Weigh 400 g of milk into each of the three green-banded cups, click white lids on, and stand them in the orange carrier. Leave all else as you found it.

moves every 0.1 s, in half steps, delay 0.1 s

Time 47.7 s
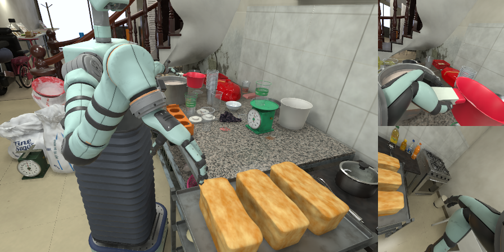C528 R497563332500600500581500441081t513477596i518601597m503601598e435576362 L485603653588547504505499400026t512481604i518442605m503442605e407616575

B496534507
B497526505
B498517503
B499508501
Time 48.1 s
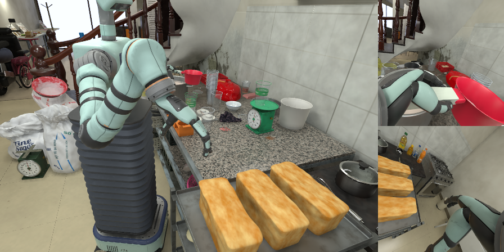C528 R500563350500600499582500443081t513477596i518601597m503601598e438576379 L481603670588547506507499400026t512481604i518442605m503442605e405616590

hold
hold
hold
hold
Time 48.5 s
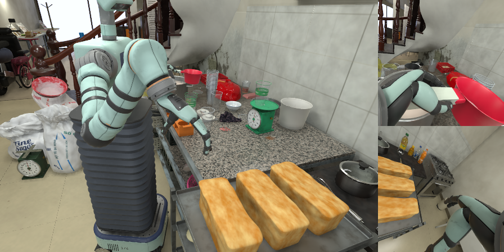C528 R500564351500600500582500443081t513477596i518601597m503601598e438576381 L481602671588547506507500400026t512481604i518442605m503442605e405616592

hold
hold
hold
hold
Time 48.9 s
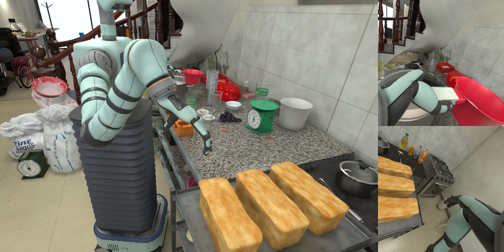C528 R500564351500600500582500443081t513477596i518601597m503601598e438576381 L481603672588547506507500400026t512481604i518442605m503442605e405616592

R512502522499496498500 L499478498
R527508549499490496500 L498458499
R543512576498486492500e520526522 L499436502t503481495
R554514595495484491500e529534530 L501416502
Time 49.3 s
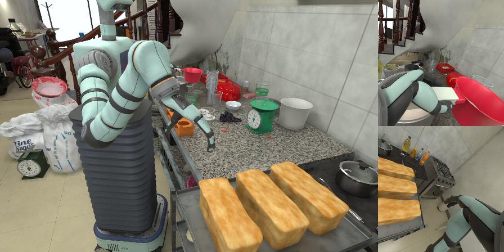C528 R503565356501600499584498446081t513477596i518601597m503601598e438577382 L481598671588548507508500400026t512481604i518442605m503442605e405615594

R559516606495482491500e534532534 L501396502
R560518608497480490500e537532538 L499382502
R559516606497480490500e540530541 L495378505501502502500
R559518604497480490500e539530545 L489386513502504506500
